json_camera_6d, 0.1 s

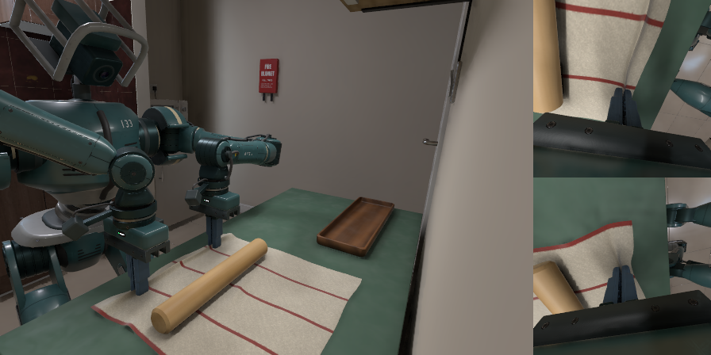R -220 187 504, -5 97 25, -85 -17 50, 2. L -121 148 673, -3 97 25, -85 -16 50, 2. Base. Camera 330, 5 -97 -25
{"right": {"position": [-0.220, 0.187, 0.504], "rotation": [-0.529, 0.189, -0.827, -0.847, -0.174, 0.502], "gripper": 0.002}, "left": {"position": [-0.121, 0.148, 0.673], "rotation": [-0.527, 0.193, -0.828, -0.849, -0.159, 0.504], "gripper": 0.002}, "base": [0.000, 0.000, 0.000]}

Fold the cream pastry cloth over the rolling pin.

{"right": {"position": [-0.235, 0.181, 0.509], "rotation": [-0.530, 0.187, -0.827, -0.847, -0.173, 0.503], "gripper": 0.005}, "left": {"position": [-0.135, 0.141, 0.680], "rotation": [-0.529, 0.193, -0.827, -0.848, -0.162, 0.504], "gripper": 0.005}, "base": [0.000, 0.000, 0.000]}
